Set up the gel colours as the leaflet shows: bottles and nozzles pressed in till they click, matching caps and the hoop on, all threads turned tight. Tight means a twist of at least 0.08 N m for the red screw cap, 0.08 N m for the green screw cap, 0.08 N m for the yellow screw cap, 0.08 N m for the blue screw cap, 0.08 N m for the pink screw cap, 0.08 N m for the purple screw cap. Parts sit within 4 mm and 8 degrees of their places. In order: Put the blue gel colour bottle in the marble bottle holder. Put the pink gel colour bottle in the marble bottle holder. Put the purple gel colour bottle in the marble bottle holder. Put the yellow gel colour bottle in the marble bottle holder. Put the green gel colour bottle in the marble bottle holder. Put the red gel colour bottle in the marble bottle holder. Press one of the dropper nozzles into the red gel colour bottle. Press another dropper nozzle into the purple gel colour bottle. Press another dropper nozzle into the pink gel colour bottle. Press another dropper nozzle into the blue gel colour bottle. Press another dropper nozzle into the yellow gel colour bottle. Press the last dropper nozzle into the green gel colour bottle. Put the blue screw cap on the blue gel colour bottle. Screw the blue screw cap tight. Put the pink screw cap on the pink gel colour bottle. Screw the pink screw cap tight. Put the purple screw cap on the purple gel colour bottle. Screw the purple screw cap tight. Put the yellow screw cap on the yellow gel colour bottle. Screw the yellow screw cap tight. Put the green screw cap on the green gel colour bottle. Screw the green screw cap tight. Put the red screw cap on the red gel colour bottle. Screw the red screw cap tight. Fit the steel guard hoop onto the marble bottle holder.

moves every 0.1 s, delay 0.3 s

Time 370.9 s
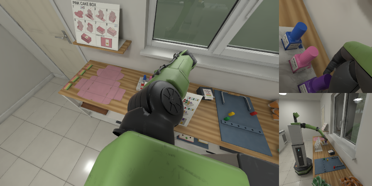C556 R542672411514599503467502594019t515523625i515570625m506543573r490540565e550567342 E428556

R514499504502501498500
R521499507504501497500
R524500506
R511500516506500502500i499493500
R495499526511500505500i499494500
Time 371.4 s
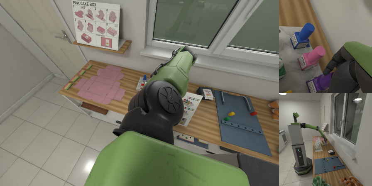C556 R544672408515599498466507594020t515523625i516574626m506543574r490540566e551565342 E428556

R484500517507500503500i499499500
R482501500501500500500
R479501494499500500500
R478500493499500501500t506502500
R488499483493499501500t509506500i501500500
